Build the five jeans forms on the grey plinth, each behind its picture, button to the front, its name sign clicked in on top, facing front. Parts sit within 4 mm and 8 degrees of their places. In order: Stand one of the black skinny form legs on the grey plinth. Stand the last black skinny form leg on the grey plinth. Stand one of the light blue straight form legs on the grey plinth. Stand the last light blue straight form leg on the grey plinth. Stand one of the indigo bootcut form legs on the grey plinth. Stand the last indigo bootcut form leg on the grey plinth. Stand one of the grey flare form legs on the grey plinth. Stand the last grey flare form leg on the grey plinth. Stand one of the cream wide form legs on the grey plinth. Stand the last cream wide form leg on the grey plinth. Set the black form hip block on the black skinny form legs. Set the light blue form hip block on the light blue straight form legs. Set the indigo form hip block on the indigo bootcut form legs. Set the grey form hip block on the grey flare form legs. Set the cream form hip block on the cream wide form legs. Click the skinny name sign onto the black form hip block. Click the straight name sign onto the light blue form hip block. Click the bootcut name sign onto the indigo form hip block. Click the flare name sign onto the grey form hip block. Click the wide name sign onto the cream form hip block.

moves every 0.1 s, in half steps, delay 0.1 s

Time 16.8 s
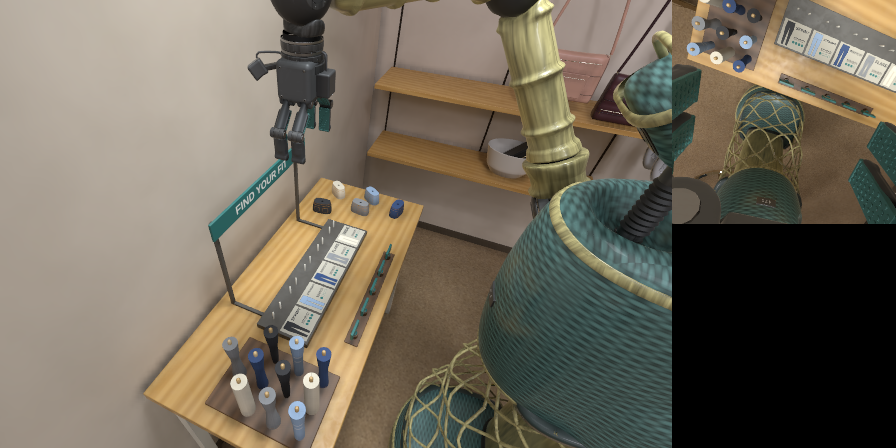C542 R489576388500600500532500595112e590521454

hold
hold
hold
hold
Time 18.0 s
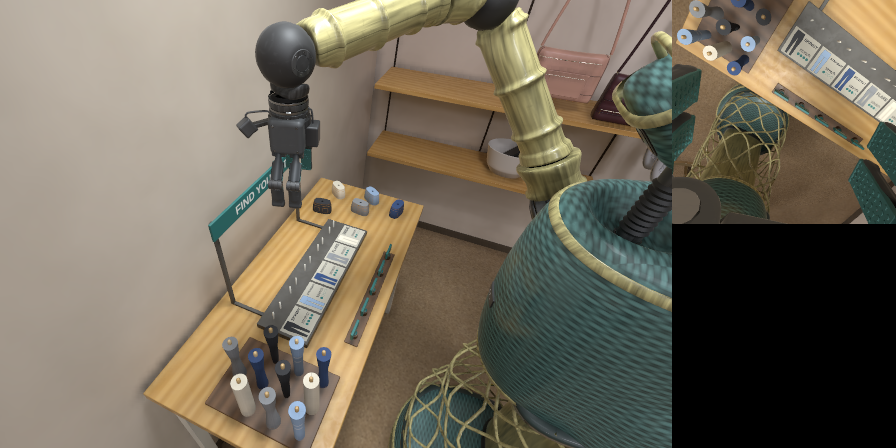C542 R484599383501600500505500600112e579527456

R478600476500454500460e443546510
R477600478500456500460e444548508
R478600482498456500482e446552508
R482600483498456500500e446554508
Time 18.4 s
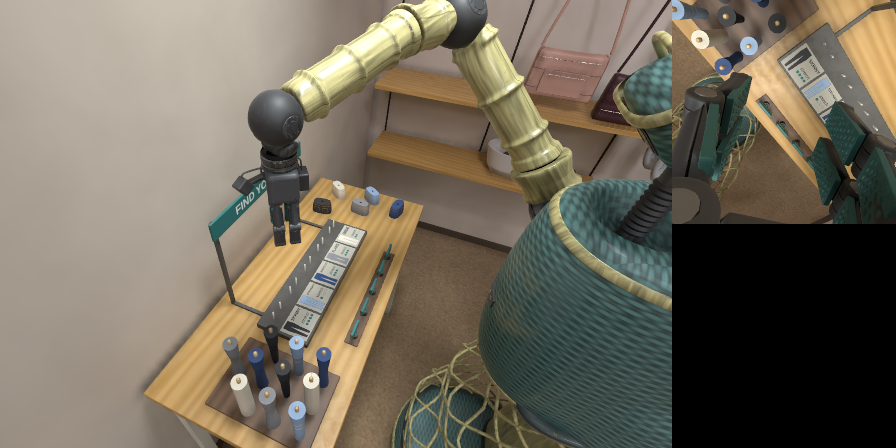C542 R478624378500600500467500594056e564540458

R484600483500456502500e446554506
R482600481500456502500e447556501
R482602481500454500500e449560499
R482602483500454500500e451562498
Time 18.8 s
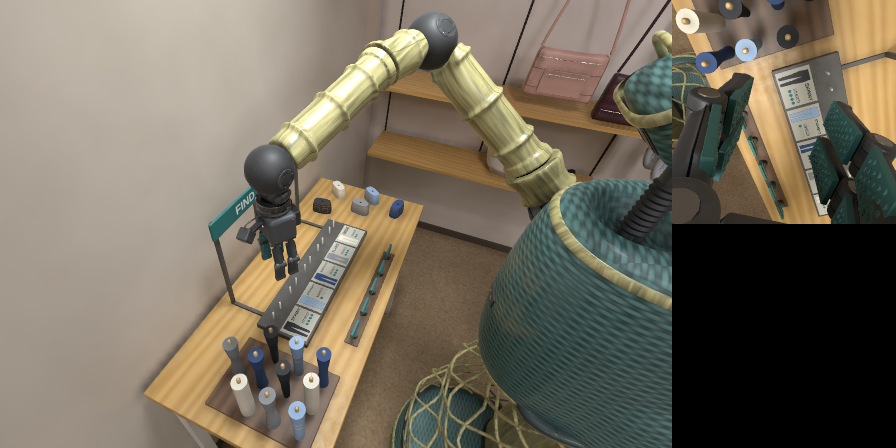C542 R475643375500600500441500581056e555550459

R484600485500456500500e453562498
R484600485500456500500e452564496
R482600483500456502500e454564494
R482600483500462502500e457564491
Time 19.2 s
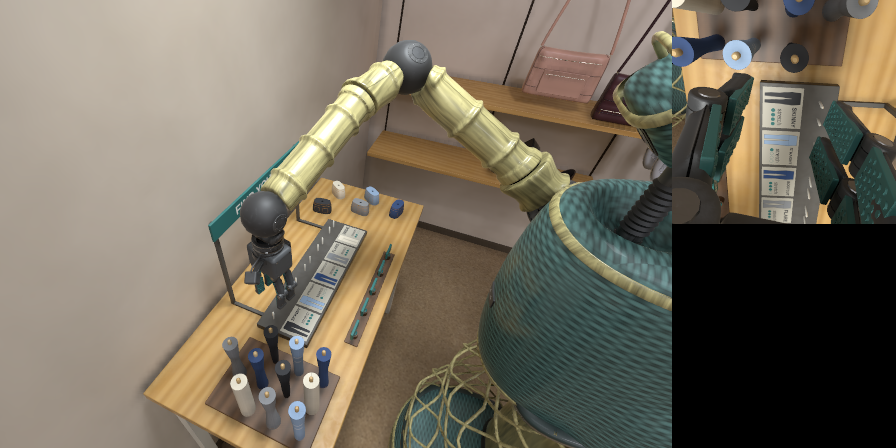C542 R470668371500600501415500553056e541567458

R482594483498470500500
R484574485498482500500
R490552490500492502500
R497526495
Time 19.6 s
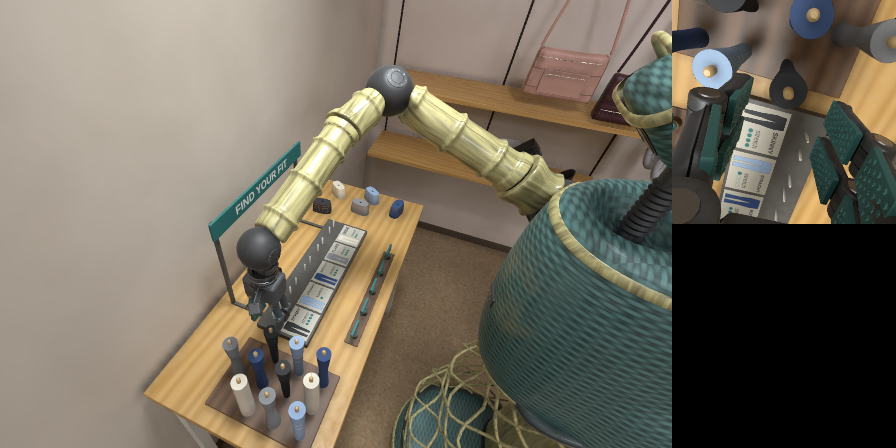C542 R467685368500600500408500539056e535577454

R499506496
hold
hold
R498520500e495516503
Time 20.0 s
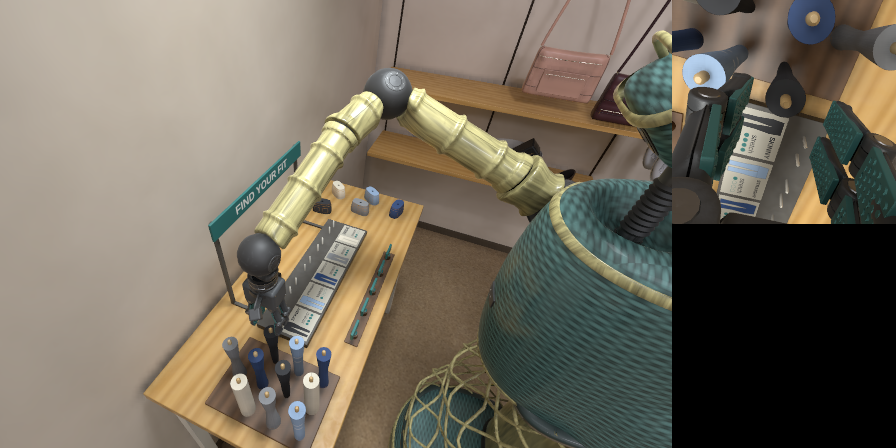C542 R467685368500600500408500539056e534578454

R498542498e488528501
R498558500
R498560500
R500552500
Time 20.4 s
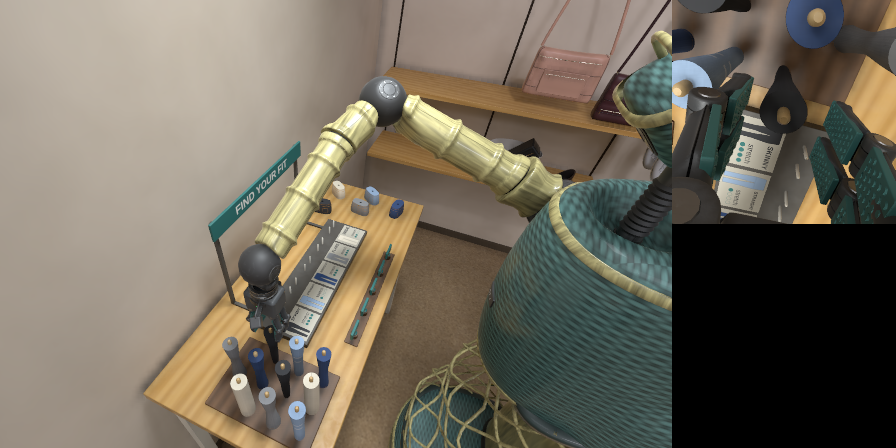C542 R466695368500600500408500539056e532582453

R500540500
R500522500e494516501
hold
hold
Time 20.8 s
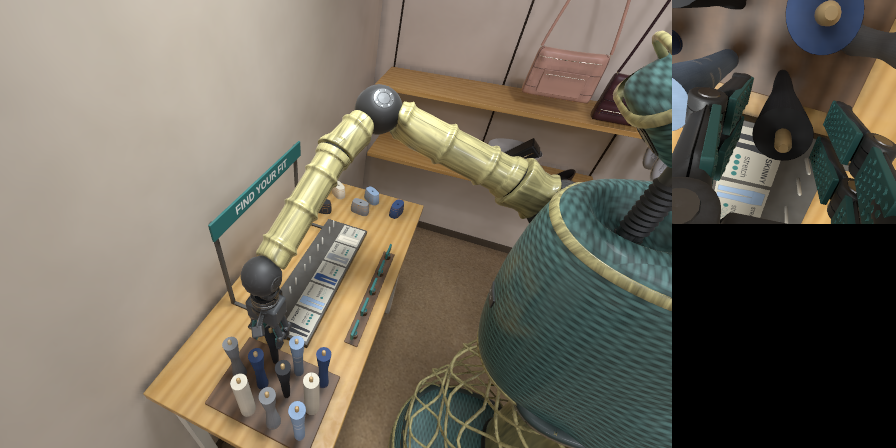C542 R466702368500600500408500539056e530587452

R502500500500500500460
R500500500
hold
hold
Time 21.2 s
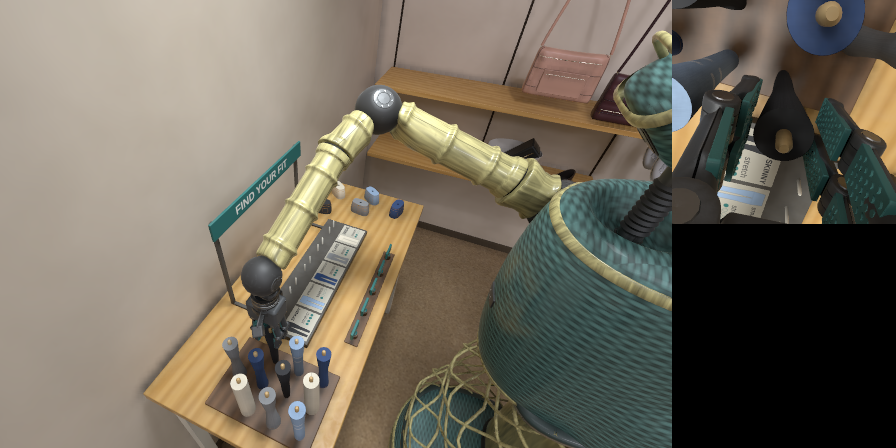C542 R466702368500600500408500539035e530587452

hold
hold
hold
hold
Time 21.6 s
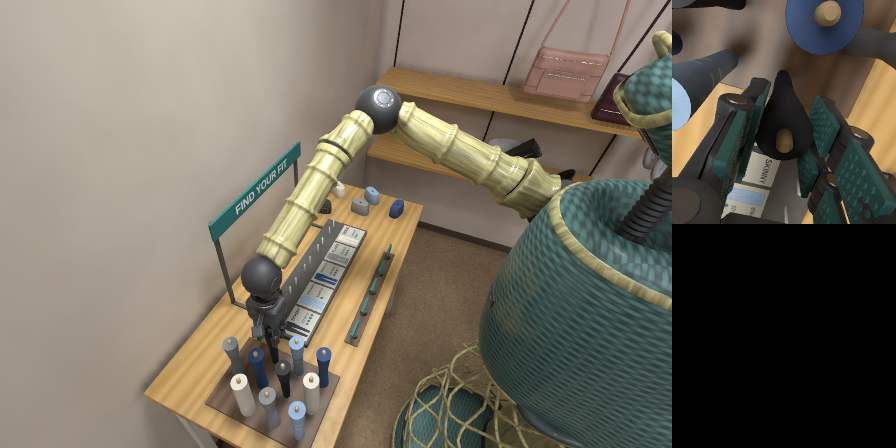C542 R466702368500600500408500539033e530587452

R502478500
R500454500
R501434504e517470511
R499430513e521470520
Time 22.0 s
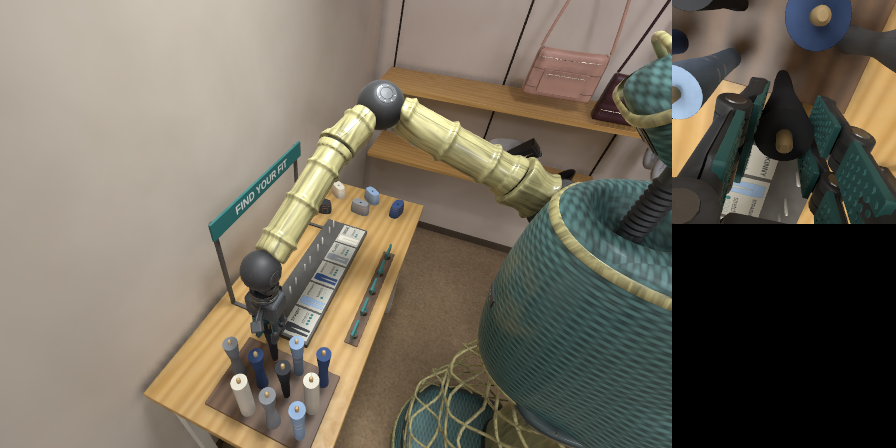C542 R466694368500600500408500539034e532582453

R494438536e524474534
R489454562
R487474581
R487490589e525502558
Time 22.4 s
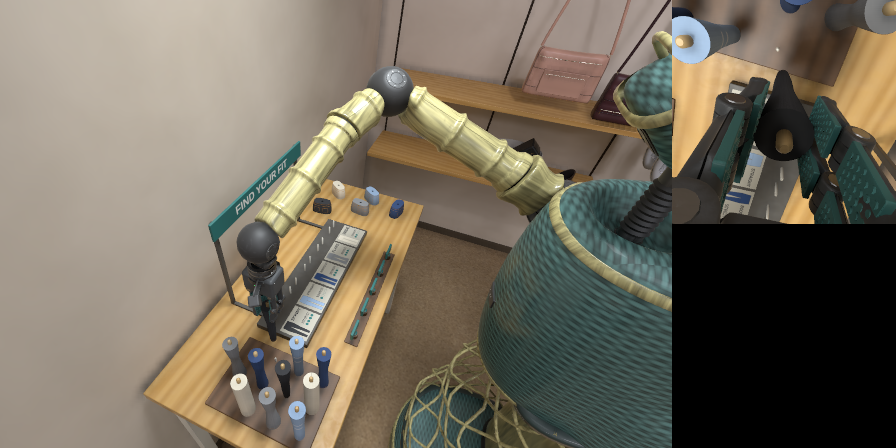C542 R465684377500600500408500539034e536578459

R485504589e523512558
R484516585e519516551
R488518568e515514540
R492512547
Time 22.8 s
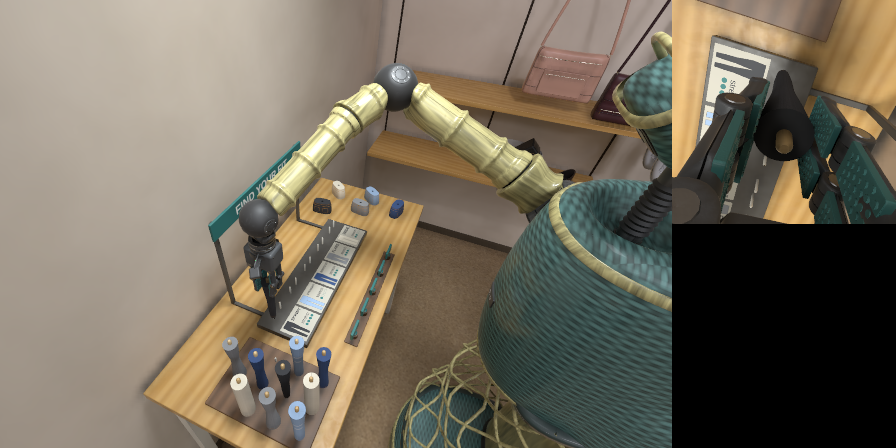C542 R462686398500600500408500539034e542581474

R497506523
hold
R500498500
hold
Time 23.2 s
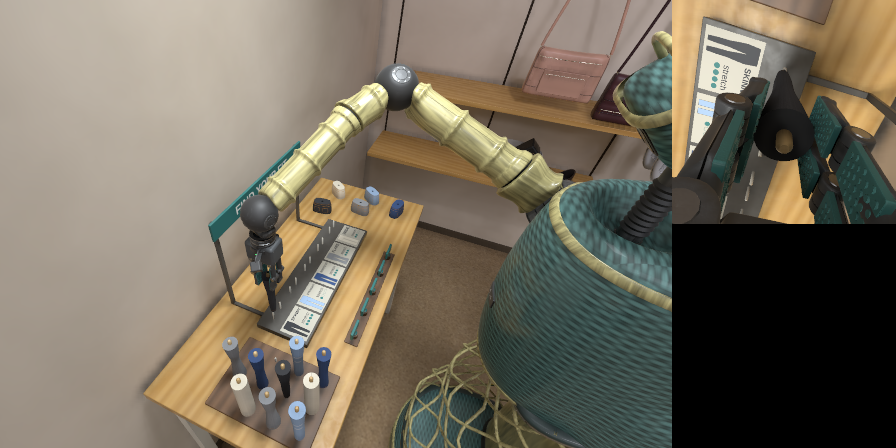C542 R461687401500600500408500539034e543581475

hold
hold
R498504498
R496510499
R498522500
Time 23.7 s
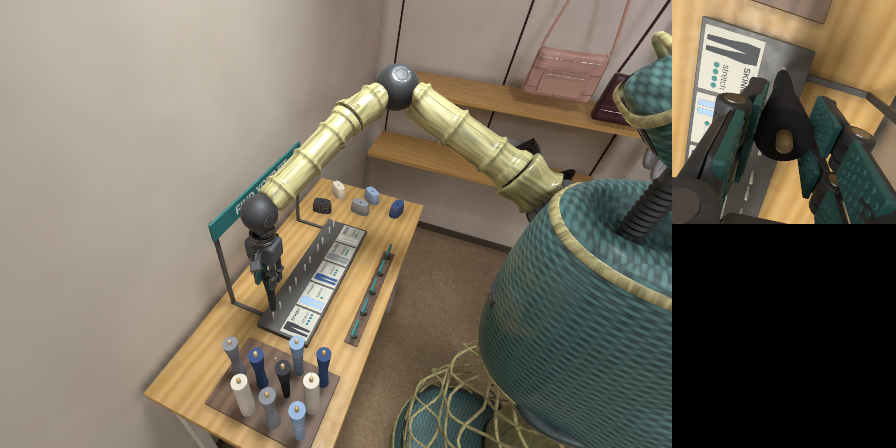C542 R461687401500600500408500539034e542582475

R500532500
R500536498
R500534498e490522500
R502530498
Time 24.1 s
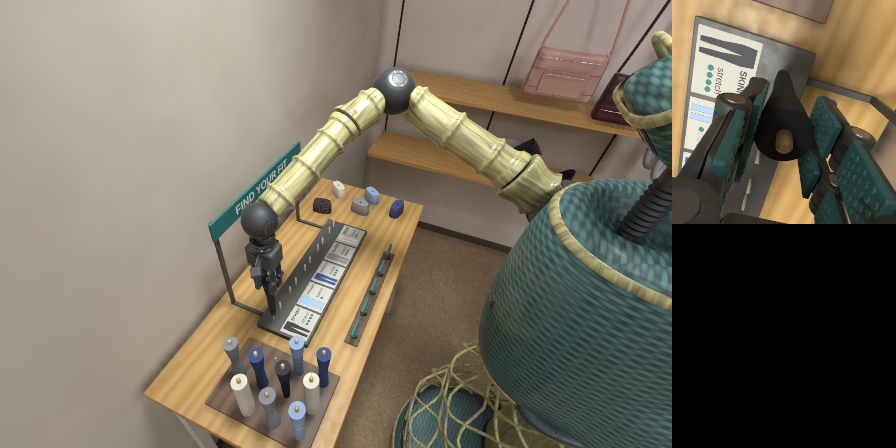C542 R461694401500600500408500539034e541585474

R502526498
R502518498
R502510498
R500504500
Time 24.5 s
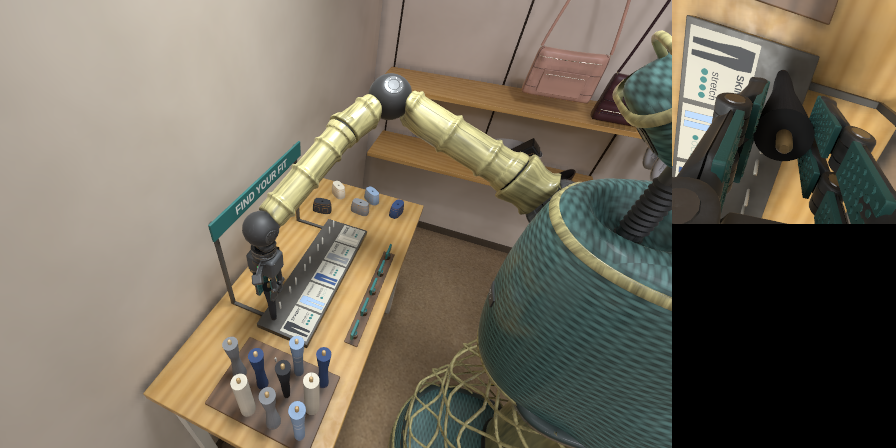C542 R461699401500600501408500539034e539587474

R500502500
hold
hold
R500502498500500500522
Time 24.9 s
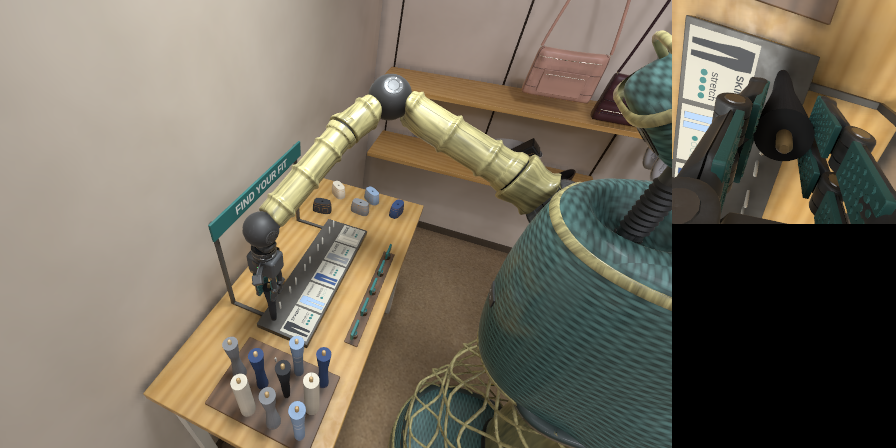C542 R461699401500600500408500539034e539587474

hold
R500502500
hold
R502484500
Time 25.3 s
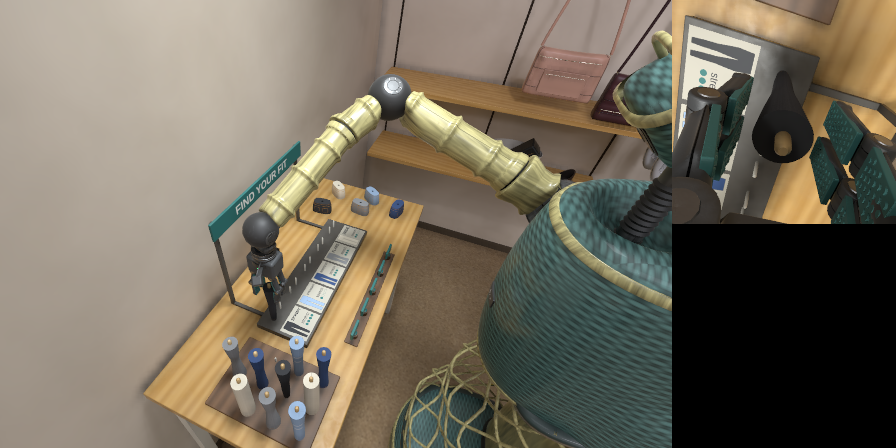C542 R461699401500600500408500539056e539587474

R502460498
R501430496e518470506
R504404491e522460506
R511402475e519452494
